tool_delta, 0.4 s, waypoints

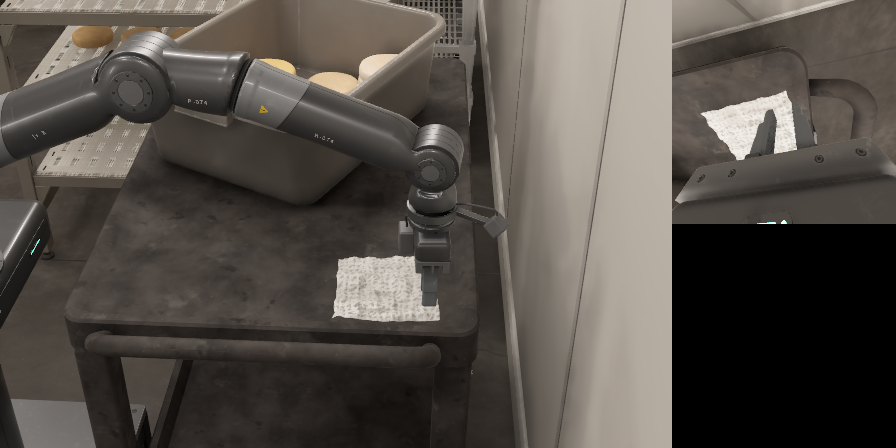R 115 907 1131, 0 100 0, -3 0 -100, 24. Camera 1781, -1 57 82, 100 2 0

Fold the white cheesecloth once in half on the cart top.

R501503541506500499500
